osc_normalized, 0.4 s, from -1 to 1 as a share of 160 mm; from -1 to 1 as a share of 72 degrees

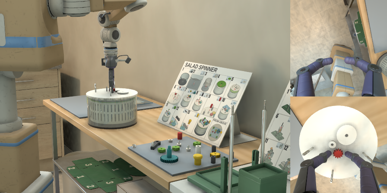R 422 -293 156, 1 0 -100, -98 -20 -1, 35, tips 0 -27 146, 0 24 147. L 481 176 252, -2 1 -100, 32 -95 -2, 26, tips 0 22 130, 0 -21 130. Base. Camera -1343 -745 500, 96 17 -21, 17 -99 -1

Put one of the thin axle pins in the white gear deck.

[-0.010, -0.015, 0.087, 0.001, 0.001, -0.007, 0.51, 0.000, 0.030, 0.000, 0.000, -0.033, 0.000, 0.000, 0.000, 0.000, 0.000, 0.000, 0.000, 0.57, 0.000, 0.000, 0.000, 0.000, 0.000, 0.000, 0.000, 0.000, 0.000]
